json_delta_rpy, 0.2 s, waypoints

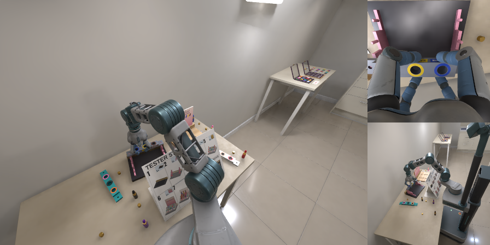R 623 131 113, 1 0 -100, 70 71 1, 49, tips 0 -34 156, 34 0 156, 0 34 157, -34 0 157. Base. Camera 18 127 759, 70 -33 -63, -43 -90 0

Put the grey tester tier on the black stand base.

{"arm": {"position": {"x": 0.0, "y": 0.0, "z": -4.1}, "rotation": {"roll": 0.0, "pitch": -0.1, "yaw": 0.0}, "grip": 0.21, "thumb": {"thumb_x": 0.0, "thumb_y": 22.4, "thumb_z": -9.8}, "index": {"index_x": -33.0, "index_y": -1.0, "index_z": -16.0}, "middle": {"middle_x": 0.0, "middle_y": -34.6, "middle_z": -17.4}, "ring": {"ring_x": 33.9, "ring_y": -1.0, "ring_z": -17.9}}}
